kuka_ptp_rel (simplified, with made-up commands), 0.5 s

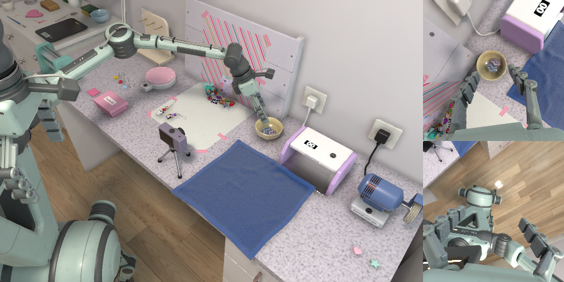R joints 161 35 -106 101 -29 107 -114, 314 -112 430, 0 0 -100, 0 -100 0, 116. L joints 108 44 -115 61 100 -59 16, 779 380 120, 46 0 -89, 0 -100 0, 70. Torso joints 282. Camera 573 -453 834, 2 70 -72, 100 -3 0

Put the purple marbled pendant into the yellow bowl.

L: PTP_REL {A1 3.91, A2 3.88, A3 0.15, A4 7.90, A5 -2.45, A6 -2.67, A7 4.18}
